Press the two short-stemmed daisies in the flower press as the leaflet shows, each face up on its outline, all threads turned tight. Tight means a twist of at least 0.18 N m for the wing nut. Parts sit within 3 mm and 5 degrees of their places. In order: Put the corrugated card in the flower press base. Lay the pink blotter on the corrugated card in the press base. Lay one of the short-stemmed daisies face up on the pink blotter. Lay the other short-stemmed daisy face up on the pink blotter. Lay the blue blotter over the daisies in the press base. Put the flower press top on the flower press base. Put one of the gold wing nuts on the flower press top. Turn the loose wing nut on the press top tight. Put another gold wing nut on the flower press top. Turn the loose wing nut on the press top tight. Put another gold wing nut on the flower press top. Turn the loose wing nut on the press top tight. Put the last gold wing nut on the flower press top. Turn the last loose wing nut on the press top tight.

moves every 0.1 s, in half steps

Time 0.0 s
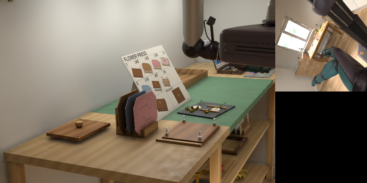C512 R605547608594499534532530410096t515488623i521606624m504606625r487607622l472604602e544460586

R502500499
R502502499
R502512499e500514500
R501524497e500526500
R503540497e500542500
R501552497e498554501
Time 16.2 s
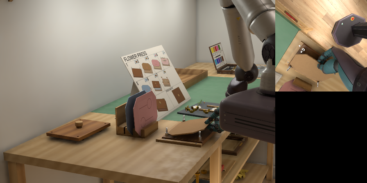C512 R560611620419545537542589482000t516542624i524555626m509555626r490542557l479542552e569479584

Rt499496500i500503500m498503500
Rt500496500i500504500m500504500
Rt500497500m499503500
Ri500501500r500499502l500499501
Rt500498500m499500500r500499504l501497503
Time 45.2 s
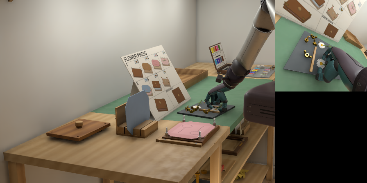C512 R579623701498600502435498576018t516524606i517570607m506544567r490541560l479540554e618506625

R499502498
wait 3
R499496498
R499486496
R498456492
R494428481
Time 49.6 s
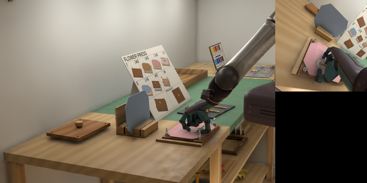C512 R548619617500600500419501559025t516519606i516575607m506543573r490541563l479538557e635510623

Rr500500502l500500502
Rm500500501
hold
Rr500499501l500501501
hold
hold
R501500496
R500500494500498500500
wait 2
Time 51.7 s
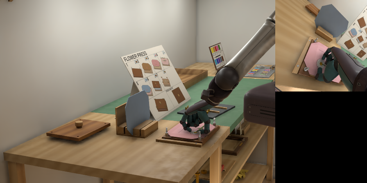C512 R548619616500600499419501559018t517524606i517570607m506544571r490540563l479539557e635510623

Rt500503499m500500497r500500497l501501498
Ri500497499m500500497l501501498
Rm500500497r500501498l500501498
Rr500501498l500501498
hold
R501496497
R501492497
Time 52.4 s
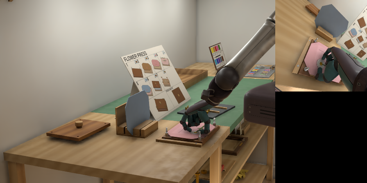C512 R548619616500600499419501559018t517524606i517570607m506544567r490541559l478541554e635510623

R501488497
hold
Rr500501500
Rt500502500l500499501
Rr500501501
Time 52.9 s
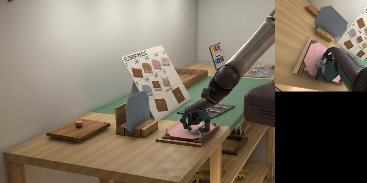C512 R548618616501600499419501559018t517524606i517570607m506544567r490541559l478541554e635508623

Rm500500501r500500501
Ri500498500
hold
hold
hold
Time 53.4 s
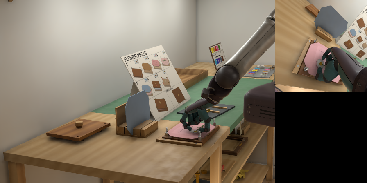C512 R548618616501600499419501559018t517524607i517570608m506544568r490541560l478540554e635508623

hold
R500500500
Re507510502
hold
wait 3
R502500499
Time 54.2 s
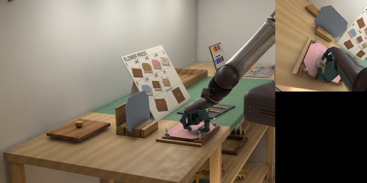C512 R548618616501600499419501559018t517524607i517570608m506544568r490541560l478540554e636509623

R503500501503502501500
R501502504
R501504502
Rt500501500i500499500
Rt500499500i500501500
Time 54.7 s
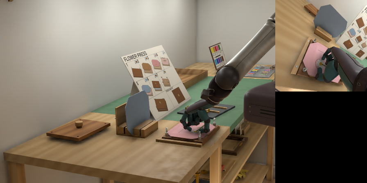C512 R548619617500600500420500559018t517524607i517570608m506544568r490541560l478540554e636511623

Rt500496500i500503500
Rt499495500i499505500
Rm500500503r500500502l500500502
Rt500498500m500500504r500498503
Rm500500505r500498503l500500503
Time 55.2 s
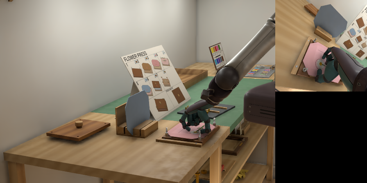C512 R548619617500600500419500559025t516519607i516574608m506543571r490541562l478540556e636511623

Rr500499503
Rm500500502
Rl501500501
Rr500501502
hold
Rl500499501
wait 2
R504500499
R504502499
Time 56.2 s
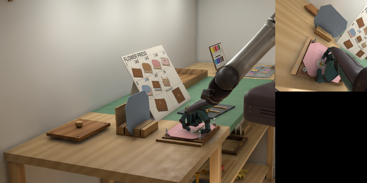C512 R548619617500600500419500559025t517519607i516575608m506543574r490540566l478539559e636511623

hold
hold
hold
Rt501506500i501495500
Rt501511500
Ri501495500
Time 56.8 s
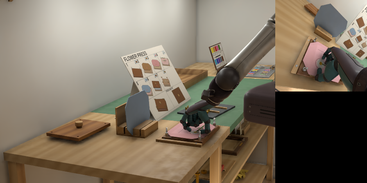C512 R548619617500600500419500559018t517524607i517571608m506543574r490540566l478539559e637511623

Rt500504500
Rt499496499i500496499r500500499
Rt499496498i500495498m500500497r500500497l501500498
Rt500499498i501494498
Rt500503499i500497499m500500497r500500497l501500497
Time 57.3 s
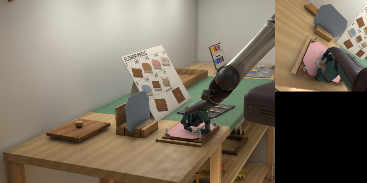C512 R548619617500600500419500559019t516522606i517568607m506543572r490540564l479539558e637511623

Ri500498500m500500497r500500497
Rt500502500i500498500m500500497r500500497l500500498
Rr500501498l500501499
R499500498l500501499
Rt500501499
R499498498
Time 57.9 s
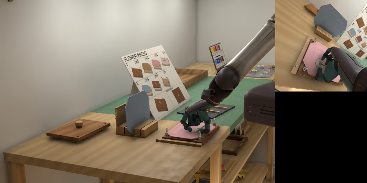C512 R548619617500600500419500559018t517523607i517569608m506543568r490541560l479540555e637511623

R501496497t500502499
Rt500501499
R499496498
R499498498
hold
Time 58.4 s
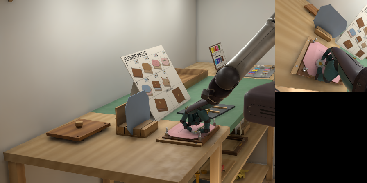C512 R548619617500600500419500559018t517523606i517569608m506543568r490541560l479540555e636510623

Ri500499500
Rt500500501i500499500
Rt500498500i500502500
Rt499495501i499505500
Rt499496500i499506500m500500501r500500501l500500501
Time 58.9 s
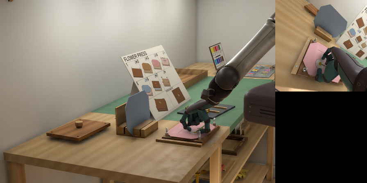C512 R548619617500600500419500559023t517520607i516572608m506543568r490541561l479540555e636510623

Rm500500504r500500502l500500502
Ri500502499m500500505r500499503
Rm500500504r500499503l500500502
Rl500500502
Rm500500501r500500502
Rm500500501
Rl500499501
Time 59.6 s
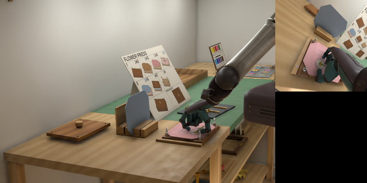C512 R548619617500600500419500559025t516519607i516575607m506543574r491540565l478539559e636510623

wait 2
R501492497t500498500i500502500
R501480497
R501458504t500498500
R503440516
R508428552501502502500
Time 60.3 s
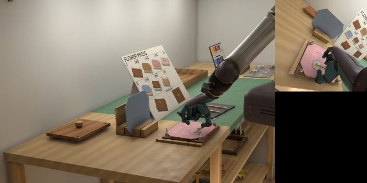C512 R548612618500600501420500559029t516516607i516577607m506543574r491540565l478539559e636504621

R512428591e500396448
R517446627501504502500e492418456
R519468647501504502500
R520486657503504501500
R522496661503504503500
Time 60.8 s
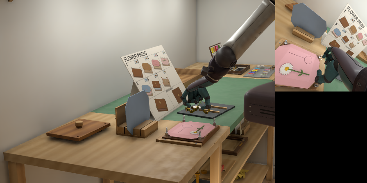C512 R552604645499600501421499561029t516516607i516577607m506543574r491540565l478539559e633487613

R522500661
R524504660503504503500
R522506661
R522508661503504501500
R522510661503504501500
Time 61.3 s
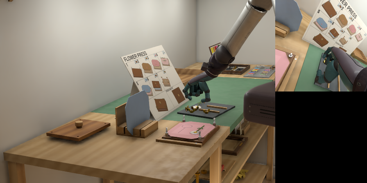C512 R556606679497600502423497563029t516516607i516577607m506543574r491540565l478539559e615487616

R522512657503504501500
R522520648503504501500e439586540
R520528636e451600543
R516536610503502501500e463600537
R511536582
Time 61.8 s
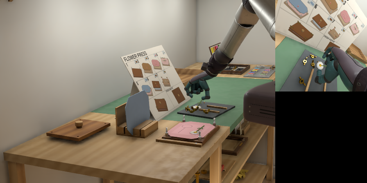C512 R560611708496600502424496565029t516516607i516577607m506543574r491540565l478539559e602504624

R508530552503502501500
R505520530
hold
hold
hold
R499498498
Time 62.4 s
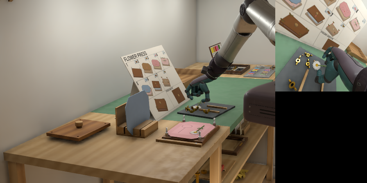C512 R560615714496600503424495565029t516516607i516577607m506543574r491540565l478539559e601513626

hold
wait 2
R499512498
R499526498
R499534498
R499532498
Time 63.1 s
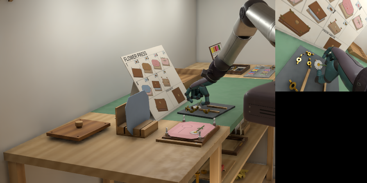C512 R560619714496600503424495565029t516516607i516577607m506543574r491540565l478539559e601516627

R499526498
R499520498
R501514497
hold
R501500497
hold
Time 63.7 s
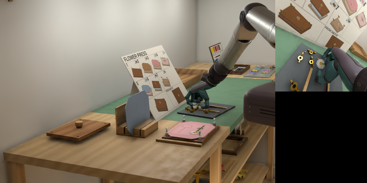C512 R560622714496600503424495565028t516517607i516577607m506543574r491540565l478539559e601519628

hold
Rt501512499i501488500
hold
Rt501511500i501490500
R499498498t500498500i500501499l501500500
Rt500499499i500500498m500500497r500500498l501501498
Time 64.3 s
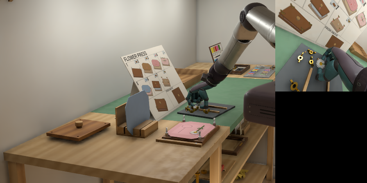C512 R560622714496600503424495565018t517523607i517569608m506543574r491540565l478539559e601519628

Rr500500497
Rt500503499i500497499m500500497l500500497
Rm500500497r500500497l500500498
Rm500500497l500500498
Ri500497500m500500497r499501498l500501498
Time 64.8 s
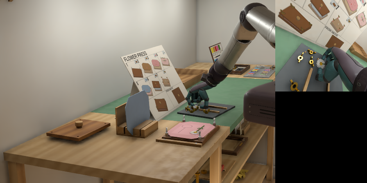C512 R560623714496600503424495565018t517523606i517569607m506543569r491540561l479540556e601519628

Rr499501498
Rm500501498
R501498497
R501494497
R501484497
R499456498502502499500
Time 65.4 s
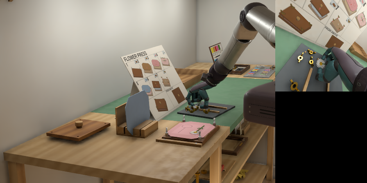C512 R560622714496600503424495565018t517523606i517569607m506544566r490541560l478541554e601519628

R499432496502508499500
R496430487500526500500
R493446479498546501500
R492466469499564503500
R495480466498574501500
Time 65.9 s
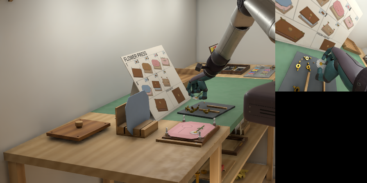C512 R559611711496600504440495580018t517523607i517569607m506544566r490541560l478541554e597505623

R496488461498578501500
R497492459498578501500
R499492456500578500500
R503492455500578500500
R502488453500578500500
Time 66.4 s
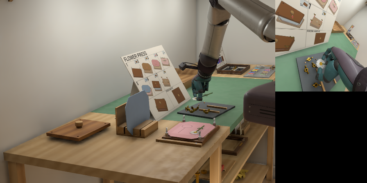C512 R559610703497600503491497600018t517523607i517569607m506544566r490541560l478541554e567500609

R499486450502578499500
R498484446502578499500
R496486442502578499500
R498488440500578500500
R497492436499578498500e440616416
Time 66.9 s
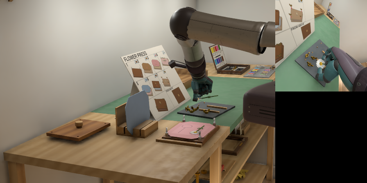C512 R559608692498600504545497589018t517523607i517569607m506544566r490541560l478541554e537522584

R497494432497580499500e459598431
R496494428497580499500
R493496425497580499500
R492496423497578499500
R489498420497578499500
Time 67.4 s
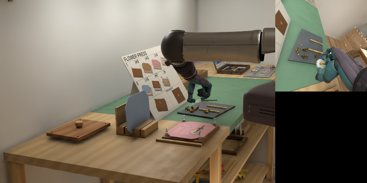C512 R557607678500600504586498552018t517523607i517569607m506544566r490541560l478541554e531537572

R489496418496578501500
R484496417496578501500e498514494
R482496416496578501500
R477498415496578501500
R475498414496580501500
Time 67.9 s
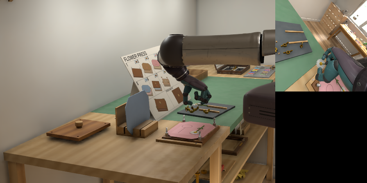C512 R554606661500600504600500499018t517523607i517569607m506544566r490541560l478541554e530538569

R470500413496580501500
R467502414494578502500
R465506415494578502500
R462510420494576502500
R467520429496566501500e503480510
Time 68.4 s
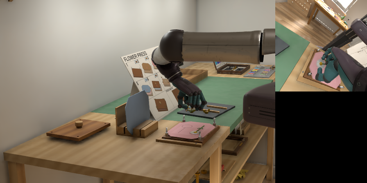C512 R546607644500600502584501446018t517523607i517569607m506544566r490541560l478541554e530535570

R472530444496552501500
R482542464496534501500
R492548482
R499546492
R501538497
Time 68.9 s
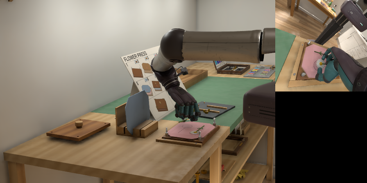C512 R542615636501600501568500427018t517523607i517569607m506544566r490541560l478541554e530535571

R502524499
R502514499
hold
R504502499
hold
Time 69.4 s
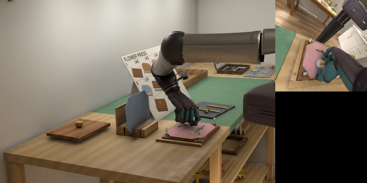C512 R542618636500600500568500427018t517523607i517569607m506544566r490541560l478541554e531537572

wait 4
R503498501
R504498501
hold
hold
hold
R501502502500502500500
R501504502i500498500
Rt500501500i500499500
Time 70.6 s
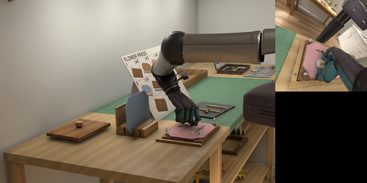C512 R542619636501600500568500427018t517523607i517569608m506544566r490541560l478541554e531537573

R502502499501502502500t500499500i500501500
Rt500496500i500503499
Rt499495500i499504500
Ri499504500m500500501r500500501l500500501
Rt500499500m500499504r500500502l500500502
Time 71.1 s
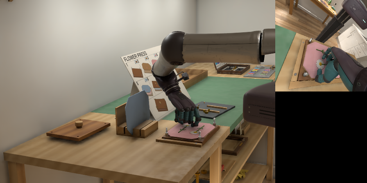C512 R542619636500600501567501426025t516519607i516573608m506544566r490541560l478541554e531537573

Rm500500505r500500503
Rm500500505r500501503l500500502
Rm500500504r500500502
Rr500500502l500500502
Rr500500502
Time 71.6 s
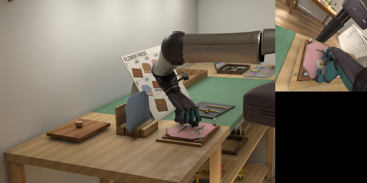C512 R542619636500600501567501426025t516519607i516575608m506544574r490541564l478541558e531537573

Rr500500502
Rl501499501
Rr500499501
R502494499t500497500i500503500
R502486499l500499501
R502462499
R502430499e497466490
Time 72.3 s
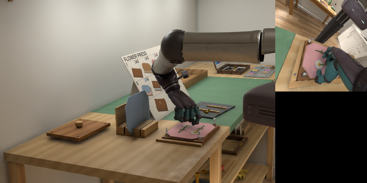C512 R542616636500600501567500426029t517516607i516577608m506544574r490540566l478539560e531536572

R503422501e497466490
R503442501e498478494
Re500490500
hold
hold
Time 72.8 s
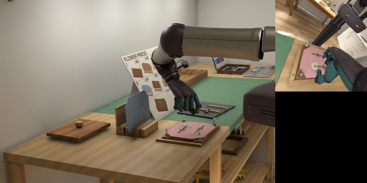C512 R542607637500600501567501426029t517516607i516577608m506544574r490540566l478539560e530531571

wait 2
Rt500499504i500503506m500500505
Rt503492512i501512514m499505523
Rt500482516i502522516m499528544
Rt497477512i505523509m500552543
Rt498482505i506511503m501554526
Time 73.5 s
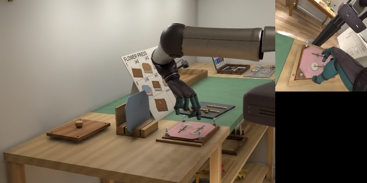C512 R542607637500600501567501426083t516495624i520604625m505581623r490540566l478539560e530531571

Rt499490500i505504500m501533506
Rt500496499i503501500m501516500
hold
R504496499t499504501i500495501m500495500
R506478500500496500500t499504501i500495501m500496500
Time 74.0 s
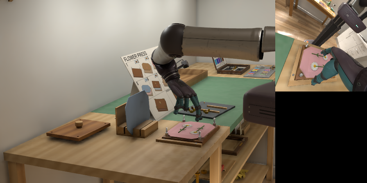C512 R542607636500600501567501426096t515491624i523601626m506602625r490540566l478539560e530531571

R513460502500490500500t500506501i500494501m500496500
R534460508501470497500t500506500i500496500m500495500
R555474516503450497500i500496500m500495500
R570490522505436496500t500504500i500497500m500495500e486506450
R571498526507428496500t500505500i500497500m500495500
